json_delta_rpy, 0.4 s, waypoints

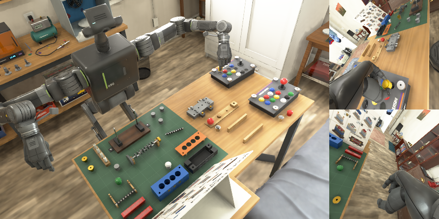R 369 -459 994, 0 0 -100, 95 -30 0, 19, tips 14 23 124, 15 71 126, 6 43 74, -10 41 66, -22 39 60. L 330 545 892, 1 -1 -100, -70 71 -1, 13, tips 15 -27 124, 15 -64 125, 7 -45 64, -10 -41 58, -22 -41 53. Base. Camera 1076 -390 1735, -59 40 -70, 64 77 -10

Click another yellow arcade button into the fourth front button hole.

{"right": {"position": {"x": 0.1, "y": 0.0, "z": -0.1}, "grip": 0.19, "thumb": {"thumb_x": 0.1, "thumb_y": 0.6, "thumb_z": 0.0}, "index": {"index_x": -0.2, "index_y": -0.7, "index_z": 0.8}, "middle": {"middle_x": 0.0, "middle_y": 0.0, "middle_z": 0.1}, "ring": {"ring_x": -0.1, "ring_y": -0.1, "ring_z": -0.5}, "little": {"little_x": 0.2, "little_y": 0.5, "little_z": -0.5}}, "left": {"position": {"x": 2.5, "y": -1.8, "z": -0.2}, "grip": 0.00, "thumb": {"thumb_x": 0.3, "thumb_y": -8.0, "thumb_z": -1.5}, "index": {"index_x": 1.1, "index_y": 8.0, "index_z": -2.0}, "middle": {"middle_x": 0.0, "middle_y": 0.0, "middle_z": -0.1}, "ring": {"ring_x": -0.3, "ring_y": -0.3, "ring_z": -0.1}, "little": {"little_x": 0.9, "little_y": 0.9, "little_z": 0.4}}, "base": {"forward": -0.1, "left": 0.0, "turn_left": 0.0}}
